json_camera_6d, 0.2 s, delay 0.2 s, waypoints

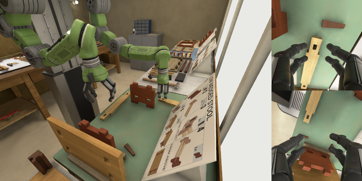R -147 28 535, 9 82 56, 99 -5 -9, 62, tips 18 -39 147, 18 39 146, -18 39 146, -18 -39 146. L 179 25 779, 14 86 49, 33 -50 80, 46, tips 18 31 146, 18 -31 147, -18 -31 147, -18 31 147. Base. Camera 485, -4 -85 -52
{"right": {"position": [-0.147, 0.028, 0.535], "rotation": [0.041, -0.569, 0.821, 0.995, -0.052, -0.086], "gripper": 0.062, "thumb": [0.018, -0.039, 0.147], "index": [0.018, 0.039, 0.146], "middle": [-0.018, 0.039, 0.146], "ring": [-0.018, -0.039, 0.146]}, "left": {"position": [0.179, 0.025, 0.779], "rotation": [-0.933, -0.053, 0.355, 0.332, -0.503, 0.798], "gripper": 0.046, "thumb": [0.018, 0.031, 0.146], "index": [0.018, -0.031, 0.147], "middle": [-0.018, -0.031, 0.147], "ring": [-0.018, 0.031, 0.147]}, "base": [0.000, 0.000, 0.000]}

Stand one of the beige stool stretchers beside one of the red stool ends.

{"right": {"position": [-0.148, 0.028, 0.535], "rotation": [0.041, -0.568, 0.822, 0.995, -0.053, -0.087], "gripper": 0.062, "thumb": [0.018, -0.039, 0.147], "index": [0.018, 0.040, 0.147], "middle": [-0.018, 0.040, 0.147], "ring": [-0.018, -0.040, 0.147]}, "left": {"position": [0.171, 0.025, 0.779], "rotation": [-0.858, -0.137, 0.495, 0.496, -0.468, 0.731], "gripper": 0.046, "thumb": [0.018, 0.031, 0.147], "index": [0.018, -0.031, 0.147], "middle": [-0.018, -0.032, 0.148], "ring": [-0.018, 0.031, 0.147]}, "base": [0.000, 0.000, 0.000]}
